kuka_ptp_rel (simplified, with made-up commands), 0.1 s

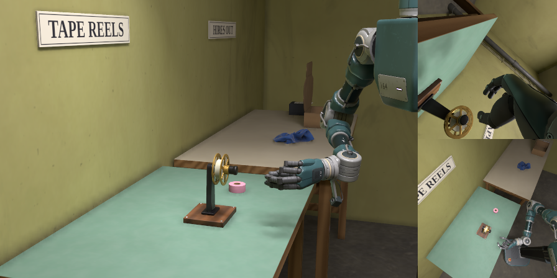R joints -1 48 -71 124 -81 -64 12, 373 -109 148, 89 -45 -1, 45 89 -3, 37, tips 15 21 125, 23 73 125, 6 72 125, -10 41 66, -21 39 59. Torso joints 859. Base. Camera 762 1197 541, -16 -97 -21, -99 16 0

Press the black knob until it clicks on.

END
